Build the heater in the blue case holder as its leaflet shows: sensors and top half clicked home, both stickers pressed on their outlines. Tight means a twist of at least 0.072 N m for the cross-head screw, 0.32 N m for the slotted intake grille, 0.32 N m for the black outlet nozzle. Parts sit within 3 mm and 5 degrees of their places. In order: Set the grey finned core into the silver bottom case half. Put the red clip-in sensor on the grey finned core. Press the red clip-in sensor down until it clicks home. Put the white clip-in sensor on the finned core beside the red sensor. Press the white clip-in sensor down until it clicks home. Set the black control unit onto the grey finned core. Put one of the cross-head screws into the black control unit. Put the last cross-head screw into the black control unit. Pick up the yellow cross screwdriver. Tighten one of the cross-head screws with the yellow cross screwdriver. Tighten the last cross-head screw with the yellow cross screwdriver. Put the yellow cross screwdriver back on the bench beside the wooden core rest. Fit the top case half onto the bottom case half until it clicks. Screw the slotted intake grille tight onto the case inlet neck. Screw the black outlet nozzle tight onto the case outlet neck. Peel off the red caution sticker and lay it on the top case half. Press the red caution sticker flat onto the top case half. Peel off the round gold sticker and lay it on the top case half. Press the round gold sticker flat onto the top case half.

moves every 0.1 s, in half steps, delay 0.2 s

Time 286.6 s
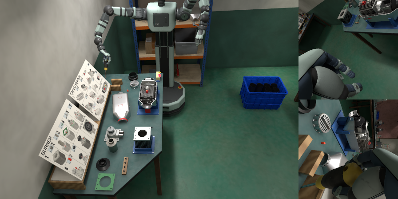C543 R385770656480583448593499463022t512520604i519558606m505552604r492536547e398682728 L581729644501600500545500590005t513474604i513448606m505464563r491466556e592638722

R501546502495478509500
R500550503496486508500
R495546504
R492536503498498501500
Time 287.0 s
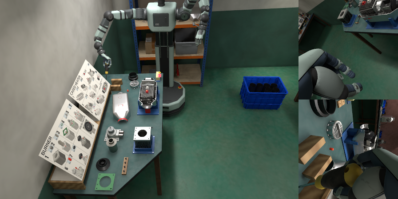C543 R385780656484579441598505480022t511520604i520557606m506552605r492536547e397693725 L581729644501600500545500590005t513474604i513448606m505464563r491466556e592638722

R492528503t504520494m500497498
R494520505
R498510504
hold
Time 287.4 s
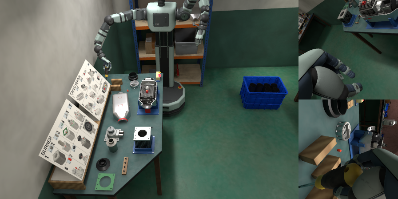C543 R383787656484579440598505480022t511520604i520558606m506552604r492536547e396700724 L581729644501600500545500590005t513474604i513448606m505464563r491466556e592638722

hold
hold
hold
R504510515t503518495i498485495m500498499
R505522526t503513497i499488496m500499500
